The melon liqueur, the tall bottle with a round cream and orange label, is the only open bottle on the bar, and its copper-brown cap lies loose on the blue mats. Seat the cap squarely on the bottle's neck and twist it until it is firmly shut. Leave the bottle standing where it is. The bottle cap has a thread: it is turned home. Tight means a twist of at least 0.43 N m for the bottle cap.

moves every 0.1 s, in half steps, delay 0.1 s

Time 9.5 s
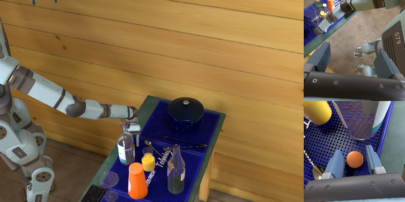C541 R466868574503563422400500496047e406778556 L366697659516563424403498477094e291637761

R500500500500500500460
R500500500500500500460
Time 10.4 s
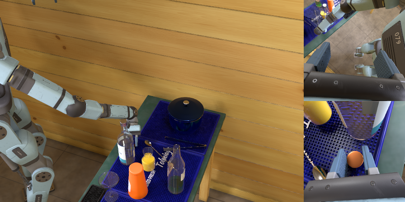C541 R465868574503563422400500496033e406778556 L366697659516563424403498477094e291637761

R503438529
R508412536500498500500
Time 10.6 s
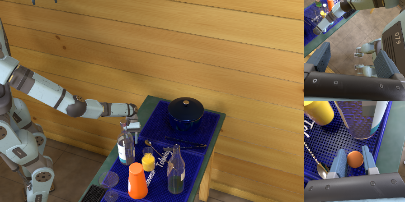C541 R466861578504563422400500495033e408775553 L366697659516563424403498477094e291637761

R521390526500492500500
R536380514500484500500e537430459
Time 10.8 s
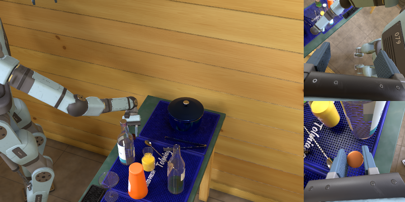C541 R467852581505563423400500494033e409772551 L366697659516563424403498477094e291637761

R549380498498478501500e538416456
R557382486498474501500e534418456
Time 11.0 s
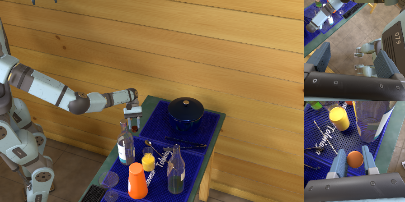C541 R473836581513563423401500484033e416760544 L366697659516563424403498477094e291637761

R559384480500474500500e530412456
R558386479500474500500e524410458
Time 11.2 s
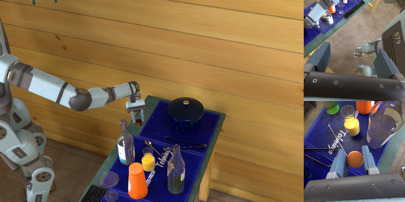C541 R478826580519563424403500476033e417756542 L366697659516563424403498477094e291637761

R558384479500474500500e515422457
R558384479500474500500e509430458
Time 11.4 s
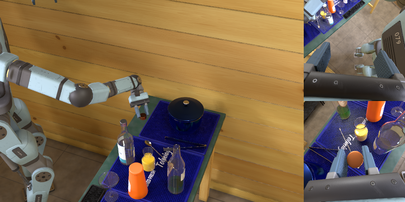C541 R486810577528563427407500464033e421742534 L366697659516563424403498477094e291637761

R560388473500472500500
R560392463500470500500
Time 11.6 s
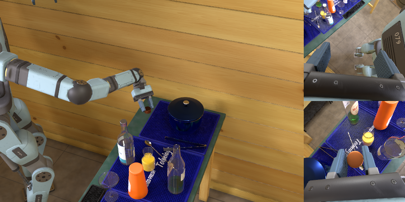C541 R491800575534563430410500457033e421738532 L366697659516563424403498477094e291637761

R560402446500464500500
R559418427499456498500
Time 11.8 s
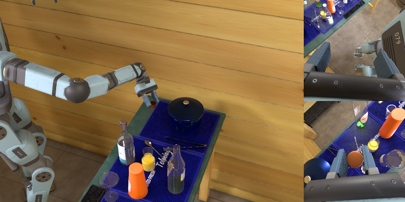C541 R498789571542563435416500446033e421731527 L366697659516563424403498477094e291637761

R551444406499446498500
R542470390500438500500
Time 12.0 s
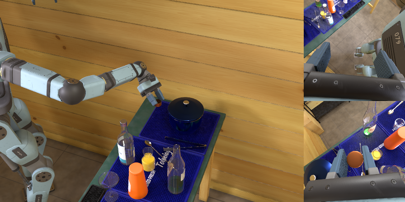C541 R504780562553563443427500432033e418725518 L366697659516563424403498477094e291637761

R532496381500436500500e428474387
R523516381502440499500
